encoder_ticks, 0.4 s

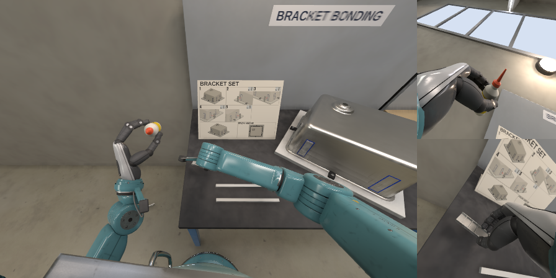R joints 55 4 -78 86 16 -86 88, 477 47 844, -5 11 -99, 98 -18 -7, 21, tips 15 28 124, 21 64 125, 4 65 125. L joints -21 9 -10 132 42 24 17, 406 194 1110, 86 -48 18, -27 -72 -64, 30, tips 15 -22 125, 21 -67 125, 4 -68 125. Torso joints 338. Base. Head 6 48. Camera 136 9 1392, 66 7 -74, 10 -99 0
2678,2097,1161,3023,2232,1065,3053,21,15,28,124,21,64,125,4,65,125,1812,2154,1936,3547,2522,2322,2239,30,15,-22,125,21,-67,125,4,-68,125,338,0,0,2048,2116,2595

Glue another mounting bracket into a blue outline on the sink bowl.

2650,2277,1326,3190,2476,1255,2970,6,16,41,120,20,55,123,4,61,124,1834,2155,1925,3531,2490,2333,2214,15,15,-32,122,21,-62,124,4,-65,125,338,0,0,2048,2116,2595
